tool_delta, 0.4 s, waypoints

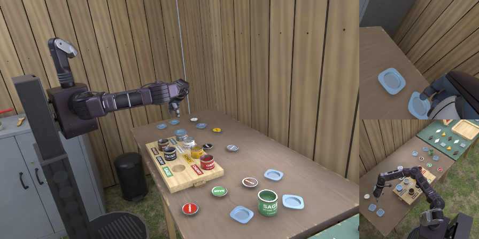R -86 459 1280, 0 100 -1, -54 1 84, 47, tips 13 -1 104, 12 80 105, 5 37 62, -8 34 55, -18 33 50. Base. Camera 1374, -4 36 93, 99 12 0

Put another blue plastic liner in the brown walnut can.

R466577543499499489499t500500500i500499500m500500500r500500500l500500500 B500500500
